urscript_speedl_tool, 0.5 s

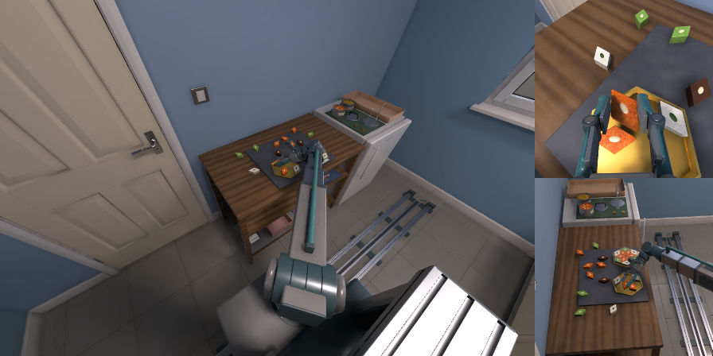R 73 721 765, -75 62 23, 29 -1 96, 35. Base. Camera 1629, 0 75 66, 100 0 0

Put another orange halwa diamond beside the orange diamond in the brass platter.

speedl(in_tool([-0.010, 0.001, 0.005, 0.00, 0.00, 0.00]), a=5)
rq_move(164)
set_base([0.000, 0.000, 0.000])
